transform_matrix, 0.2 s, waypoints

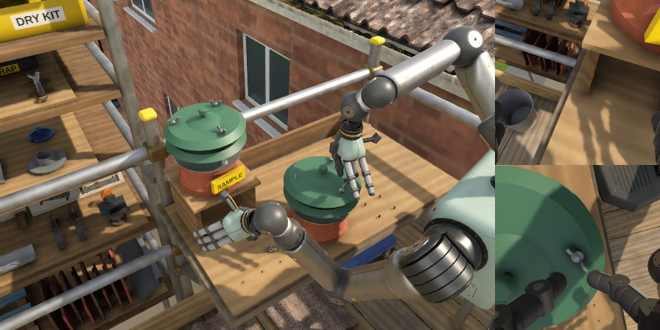R 427 44 289, -1 1 -100, -93 37 1, 17, tips 0 -19 144, 23 102 129, 0 16 146, -23 101 131. L 571 402 240, 77 7 -64, 9 -100 0, 126, tips 0 76 145, 23 -74 146, 0 -74 147, -23 -74 146. Base. Camera -40 822 1052, 59 -51 -63, -68 -74 -4
right matrix: -0.373 -0.928 -0.007 0.427 -0.928 0.373 0.010 0.044 -0.007 0.011 -1.000 0.289; gripper: 0.017; thumb: 0.000 -0.019 0.144; index: 0.023 0.102 0.129; middle: 0.000 0.016 0.146; ring: -0.023 0.101 0.131
left matrix: 0.633 0.094 0.768 0.571 0.062 -0.996 0.071 0.402 0.772 0.002 -0.636 0.240; gripper: 0.126; thumb: 0.000 0.076 0.145; index: 0.023 -0.074 0.146; middle: 0.000 -0.074 0.147; ring: -0.023 -0.074 0.146
base: 0.000 0.000 0.000

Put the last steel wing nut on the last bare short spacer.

right matrix: -0.352 -0.936 -0.012 0.426 -0.936 0.352 0.008 0.043 -0.004 0.014 -1.000 0.291; gripper: 0.020; middle: 0.000 0.018 0.147; ring: -0.023 0.103 0.129
left matrix: 0.634 0.094 0.767 0.571 0.060 -0.996 0.072 0.402 0.771 0.000 -0.637 0.240; thumb: 0.000 0.075 0.145; index: 0.023 -0.074 0.147; middle: 0.000 -0.075 0.146; ring: -0.023 -0.074 0.147
